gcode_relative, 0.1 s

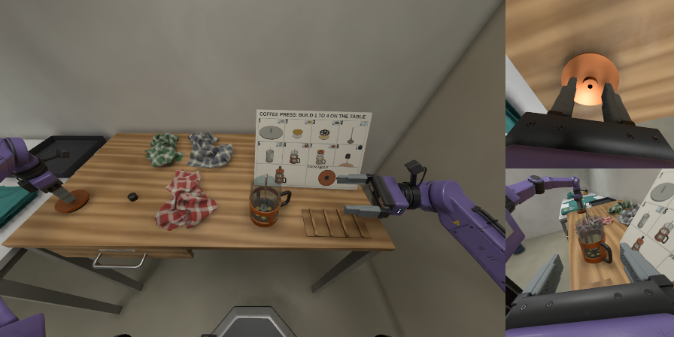R 412 -257 1025, 17 97 -18, 98 -18 0, 94. L 494 683 897, 0 1 -100, -50 -87 -1, 43. Base. Head 0 45. Camera 132 0 1404, 71 0 -71, 0 -100 0

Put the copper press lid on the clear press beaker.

T2 G91 G1 X-0.1 Y-0.1 Z-2.7
